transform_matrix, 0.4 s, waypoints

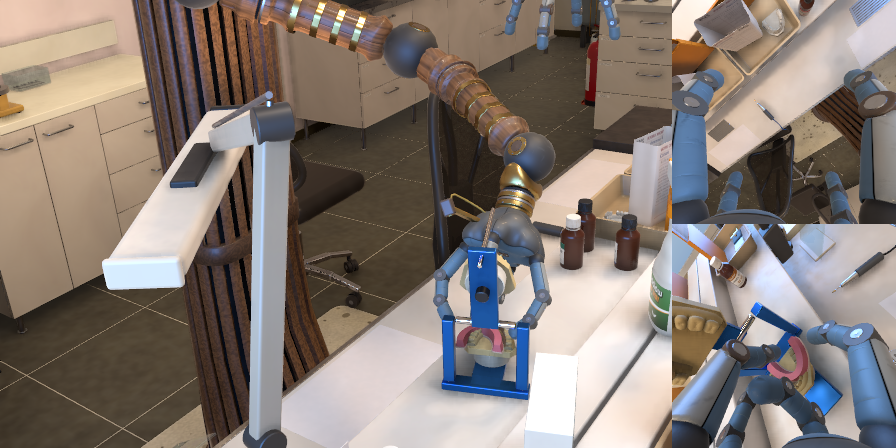R 796 -489 1229, 2 -74 -67, -2 67 -74, 0, tips 0 -19 179, 54 0 179, 0 -26 113, -55 0 179. L 684 189 1523, 0 0 -100, 0 -100 0, 195, tips 0 110 179, 110 0 179, 0 -110 179, -110 0 179. Camera 1218 -1472 1892, -51 75 -42, 84 53 -8
right matrix: -1.000 -0.019 0.018 0.796 -0.026 0.671 -0.741 -0.489 0.001 -0.742 -0.671 1.229; gripper: 0.000; thumb: 0.000 -0.019 0.179; index: 0.054 0.000 0.179; middle: 0.000 -0.026 0.113; ring: -0.055 0.000 0.179
left matrix: 1.000 0.000 -0.003 0.684 0.000 -1.000 0.001 0.189 -0.003 -0.001 -1.000 1.523; gripper: 0.195; thumb: 0.000 0.110 0.179; index: 0.110 0.000 0.179; middle: 0.000 -0.110 0.179; ring: -0.110 0.000 0.179

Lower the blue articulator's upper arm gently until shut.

right matrix: -0.998 -0.048 0.037 0.780 -0.060 0.710 -0.702 -0.448 0.008 -0.703 -0.712 1.315; index: 0.055 0.000 0.179; middle: 0.000 -0.026 0.114; ring: -0.054 0.001 0.179
left matrix: 1.000 0.000 -0.002 0.683 0.000 -1.000 0.001 0.191 -0.002 -0.001 -1.000 1.523
